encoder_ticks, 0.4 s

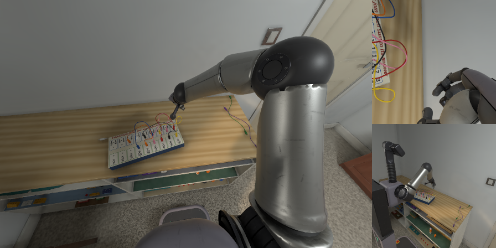R joints 139 7 26 99 88 20 -132, 582 -41 231, 22 -31 -93, 81 58 0, 13, tips 14 22 90, 15 57 92, 5 36 62, -8 34 55. Torso joints 787. Base. Head -8 52. Camera 126 -11 672, 61 -9 -79, -14 -99 0
3634,2124,2338,3175,3054,2278,546,13,14,22,90,15,57,92,5,36,62,-8,34,55,787,0,0,2048,1957,2641

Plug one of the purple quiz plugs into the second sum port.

3633,2124,2339,3175,3055,2279,546,13,14,22,91,15,57,92,5,36,62,-8,34,55,787,7,-119,2048,1957,2641
